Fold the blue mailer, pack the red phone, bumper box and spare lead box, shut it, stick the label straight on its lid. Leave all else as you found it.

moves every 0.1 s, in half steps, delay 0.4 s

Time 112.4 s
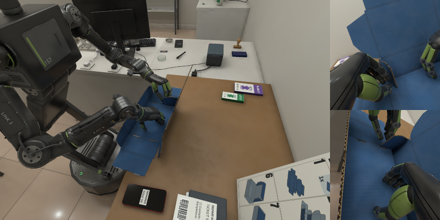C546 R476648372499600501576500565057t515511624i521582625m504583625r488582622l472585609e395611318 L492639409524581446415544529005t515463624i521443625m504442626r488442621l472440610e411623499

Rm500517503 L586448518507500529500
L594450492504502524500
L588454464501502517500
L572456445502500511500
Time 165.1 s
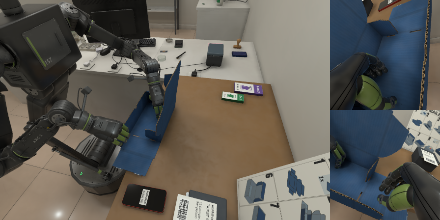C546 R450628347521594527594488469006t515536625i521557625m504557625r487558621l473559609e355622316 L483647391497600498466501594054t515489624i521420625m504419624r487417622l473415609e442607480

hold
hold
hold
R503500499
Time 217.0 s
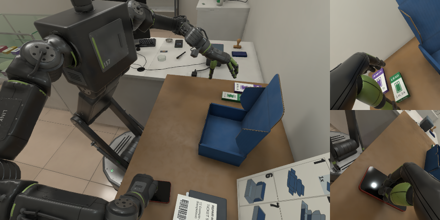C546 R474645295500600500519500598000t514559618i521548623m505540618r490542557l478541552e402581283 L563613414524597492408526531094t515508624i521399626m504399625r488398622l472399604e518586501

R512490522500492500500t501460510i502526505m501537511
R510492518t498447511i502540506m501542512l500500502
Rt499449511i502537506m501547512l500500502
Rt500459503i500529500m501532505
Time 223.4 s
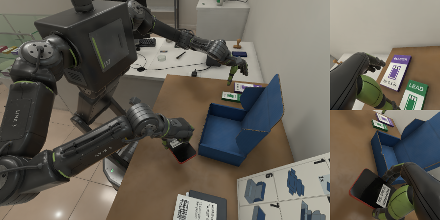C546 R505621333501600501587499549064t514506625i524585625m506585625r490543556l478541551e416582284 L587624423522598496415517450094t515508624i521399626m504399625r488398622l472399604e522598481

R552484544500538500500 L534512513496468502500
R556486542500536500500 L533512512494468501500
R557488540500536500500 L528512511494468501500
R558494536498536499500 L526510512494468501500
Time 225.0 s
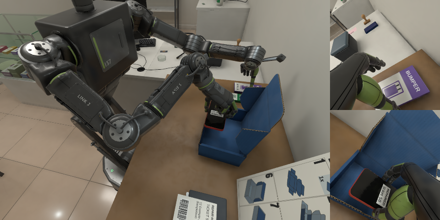C546 R545616359501600500594499465064t514506625i524585625m506585625r490543556l478541551e467587315 L608634432517598497473502404094t515508624i521399626m504399625r488398622l472399604e530593453

hold
hold
Li500499500
Lt500501500i501498500m501499500r500508501l500501501
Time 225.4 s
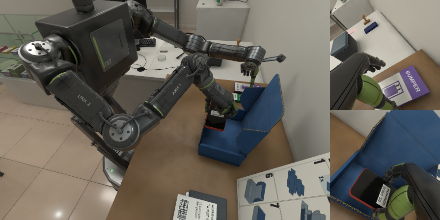C546 R545617359501600500594499466064t514506625i524585625m506585625r490543556l478541551e467587315 L609634432517598497473502404094t515508624i521399626m504399625r488398622l472399604e530593453

Lt500502499i502497499m501497500r500536494l501520506
Lt500503499i502496499m502496500r501555472l505549496
Lt500503499i502497499m502496500r503548448l507558469
Ll504536451
Lr501505478l501511464
Ll500498486
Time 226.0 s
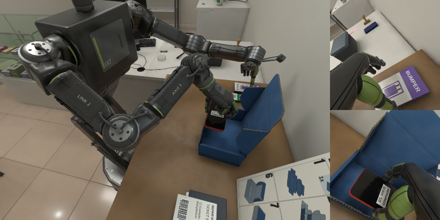C546 R545617359501600500594499466064t514506625i524585625m506585625r490543556l478541551e467587315 L609634432517598497473502404096t515509624i522397625m505397626r487413622l473405607e530593453

Lr500499495l501499496
Lr500500498
Lr500500498l500500498
Lr500500499
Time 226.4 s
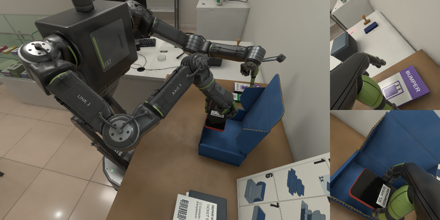C546 R545617359501600500594499466064t514506625i524585625m506585625r490543556l478541551e467587315 L609634432517598497473502404096t515512623i524397625m506394626r490461571l478462564e530593453

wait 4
R519524489
R542554480499502502500
R536574481
R521580490
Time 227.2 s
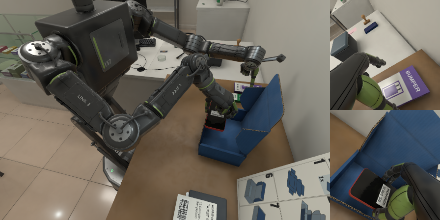C546 R545617359501600500594499466064t514506625i524585625m506585625r490543556l478541551e467587315 L609634432517598497473502404096t515512623i524397625m506394626r490460566l479461560e530593453

R505586496
R498582499e488530511
R496560499
R496532499501500498500
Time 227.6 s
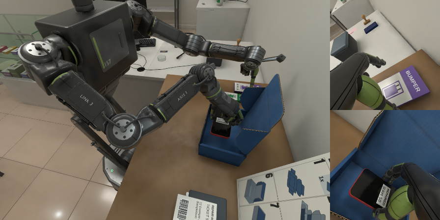C546 R552627356500600499594500465064t514506625i524585625m506585625r490543556l478541551e468590318 L609634432517598497473502404096t515512623i524397625m506394626r490460566l479461560e530593453

R497518501
R498516499t503533495i498484499m501483497
Rt501511500i499495500m500494499
R497500498t500499500i500501500m500501500
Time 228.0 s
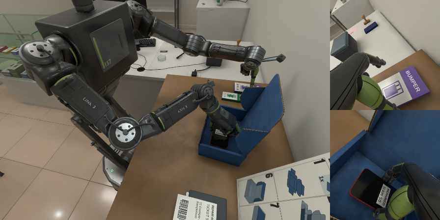C546 R553644355500600499594500465064t514506625i524585625m506585625r490543556l478541551e465596320 L609634432517598497473502404096t515512623i524396625m506394626r490460566l479461560e530593453

Rt500497500i500503500m499503500
Rt500496500i500505500m500505500
Rt500493500i500510500m500510500r500498504l500500503
Rt500495500i500506500l500499503
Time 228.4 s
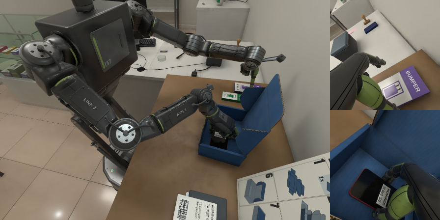C546 R553648355500600500594500465064t514506625i523585625m506585625r490543556l478541551e465598321 L609634432517598497473502404096t515512623i524396625m506394626r490460566l479461560e530593453

Rt500499500m500507500r500498507l501498506
Rl500499503
Rm501502500l500500503
Rr500500502l500500502
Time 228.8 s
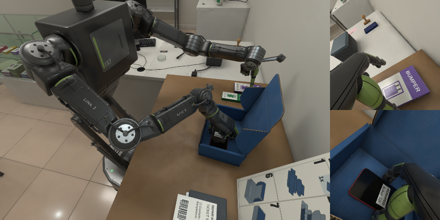C546 R553648355500600500594500465077t515500625i524592626m506591625r490542557l478541552e465598321 L609634432517598497473502404096t515512623i524396625m506394626r490460566l479461560e530593453

Rm501500500r500500502
Rr500500502
Rm500499500l501500501
hold
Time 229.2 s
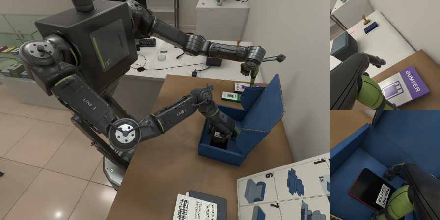C546 R553648355500600500594500465082t515499625i524594626m507597625r490540564l478540557e465598321 L609634432517598497473502404096t515512623i524396625m506394626r490460566l479461560e530593453

Rm500498500
Rl500500501
Rm500498500
Rm499498500
hold
hold
Rm500499500
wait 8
Rm501500500
hold
hold
hold
hold
hold
hold
Rm499501500
hold
hold
hold
hold
hold
hold
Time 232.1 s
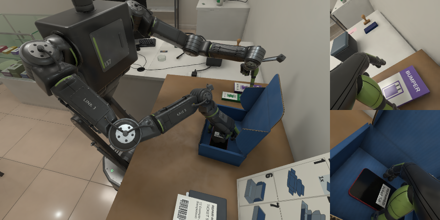C546 R553648355500600500594500465081t514499625i524594626m506595625r490540566l479539560e465598321 L609634432517598497473502404096t515512623i524396625m506394626r490460566l479461560e530593453

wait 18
R497480501
R497458501
R498434499m500499500
R496420499
R492410502e514460485
R481414507
R461424515
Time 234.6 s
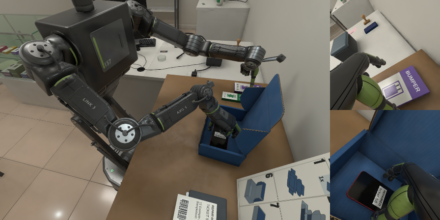C546 R553642355500600500594500465081t515499625i524594626m506595625r490540566l479539560e465596320 L609634432517598497473502404096t515512623i524396625m506394626r490460566l479461560e530593453

R443438518499500497500 Lt500499501m500501500
R451460499494498487500t501505500i500498500m500497500l500500499 L497502498
R467478478492496476500t501500500i500501500m501500500l500499500 L498506496i500499500
R471484467492494468500t500504500i500498500m500497500l500500499 L499508497
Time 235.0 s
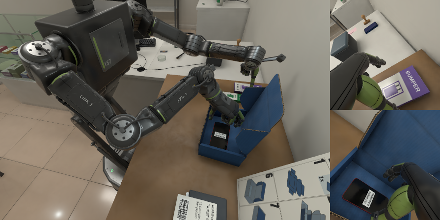C546 R550624356501600500594499465081t515499625i524594626m506594625r490540566l479539560e467589317 L609634432517598497473502404096t515512623i524396625m506394626r490460566l479461560e530593453

R471482464490494467500t500499500i501500500m500499500l501500500e445508452 L498506499t500499501m500501500
R465478458488494468500i500499500m500501500e440502449 L498506499
R459470449488492471500t500499500m501500500l500500501 L498508499i500501500
R452468435491492477500i500499500m500501500 L498508499m500501500
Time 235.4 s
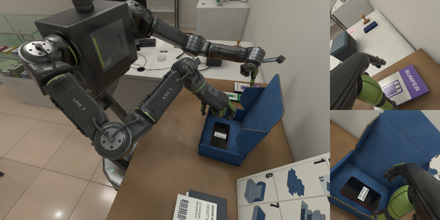C546 R542616355514599496593485467078t515501625i524594626m506593625r490540566l479539559e462589311 L609635431517598497473502404096t515511623i524396625m506394626r490460566l479461560e530593452

R452468421491492485500i500501500m500499500 L498508499t500499501m500502500
R454474413493494496500t500505500i500498500m500497500l500500499e412464445 L497508498
R457482409496494507500t500502500m500499500l501500500e416452450 L497508498i500501501
R460490407500494512500t500505500i500497500m500497500l500500499e419452459 L499508497
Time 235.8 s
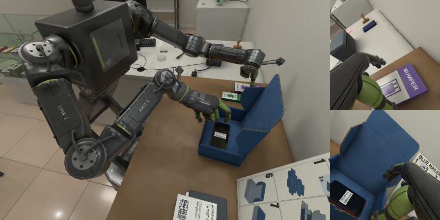C546 R535610344537592489589462474077t515501625i524593626m507592625r490540566l479539560e448590299 L609638431517598497473502404096t515510624i524396625m506395625r490460566l479461560e530594451

R465498408500494514500t500499500i500499500m499500500l500500501e421458467 L501508498t500498501i500502501
R466504406500496514500e427460476 L500508500t500499501m500501500
R469508413501496513500m500501500e441464485 L499508502
R480506446502498508500 L497504501
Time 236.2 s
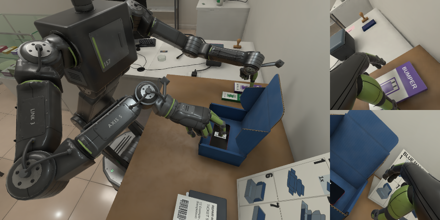C546 R526606325538591487589460481073t515504625i524591626m507591625r490540566l479539559e429583287 L609640431517598497473502404096t515509624i524397625m506397625r490460566l479461560e529594450

R493500481l500500499
hold
hold
hold
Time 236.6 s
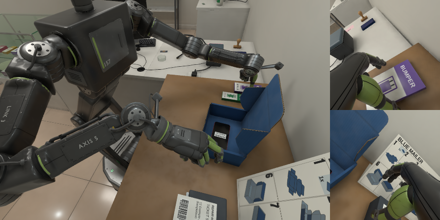C546 R519607305530595489594469483073t515503625i524591626m506590625r490540566l479539560e413574281 L609642430517598497473502404094t515508624i524398626m506398625r490460566l479461560e529594449

hold
R498498503
R497498505
hold
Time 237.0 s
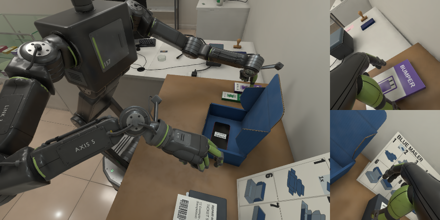C546 R519607305529595489594469483073t515503625i524591626m506590625r490540566l478539559e412574281 L609642430517598497473502404095t515508624i524398626m506398625r490460566l479461560e529594449

hold
hold
L499504502
L499514502
L497520501
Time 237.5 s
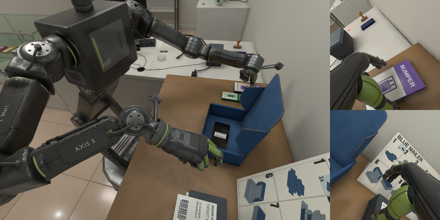C546 R518607305529595489594469483073t515503625i524591626m506590625r490540566l478539559e412574281 L609642430517598497473502404095t515508624i524398626m506398625r490460566l479461560e529594449

L497522501
L497518501
hold
Lt500495500i500502500m500505500
L499500502
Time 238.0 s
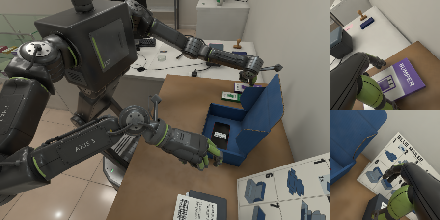C546 R518607305529595489594469483073t515503625i524591626m506590625r490540566l478539559e412574281 L610645430517598497473502404095t515508624i524398626m506398625r490460566l479461560e529595448

Lt500495500i500502499m500505500
Lt500495500i500503499m500506500
Lt500495500i500504500
Lt500494500i500506500m500506500
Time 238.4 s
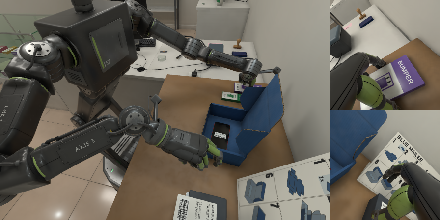C546 R518607305529595489594469483073t515503625i524591626m506590625r490540566l478539559e412574281 L609647430517598498473502404092t515507624i524399626m507398625r490460566l479461560e528595447

Lt500494500i500506500m500506500
Lt500494500i500505500m500506500
L498500503t500499500i500499500m500506500
Lt500483501i500507501m499507501r500499498l500500499
